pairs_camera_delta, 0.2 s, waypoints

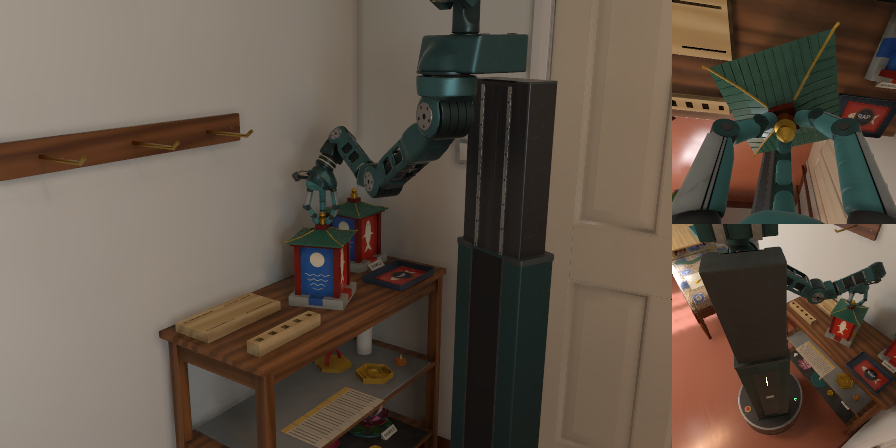R -41 -17 2065, 1 96 27, 87 -14 47, 24, tips 0 -19 153, 20 12 152, -16 9 153. Base. Camera 782, -1 -96 -26

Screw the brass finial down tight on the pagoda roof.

position x=+0 y=+0 z=+1 grip=-18 thumb thumb_x=+0 thumb_y=+11 thumb_z=-6 index index_x=-16 index_y=-9 index_z=-8 middle middle_x=+16 middle_y=-9 middle_z=-10 | base forward=+0 left=+0 turn_left=+0.0
